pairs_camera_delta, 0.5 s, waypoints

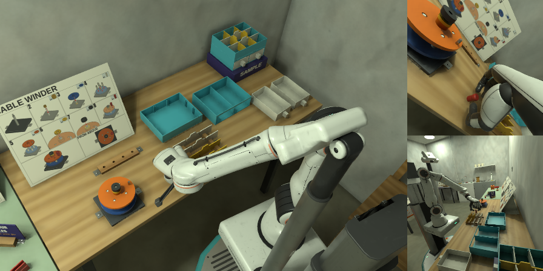R -111 153 1315, 13 44 89, -62 -66 42, 20, tips 24 38 155, 24 95 156, 9 62 105, -14 57 94, -30 55 85. Base. Camera 1913, 7 -64 -77

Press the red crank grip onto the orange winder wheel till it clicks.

position x=+0 y=+2 z=+4 rotation rx=+0.0 ry=-0.1 rz=+0.0 grip=-1 thumb thumb_x=+0 thumb_y=+1 thumb_z=+0 index index_x=+0 index_y=-2 index_z=+0 middle middle_x=+0 middle_y=+0 middle_z=+0 ring ring_x=+0 ring_y=+0 ring_z=+0 little little_x=+0 little_y=+0 little_z=+0 | base forward=+0 left=+0 turn_left=+0.0
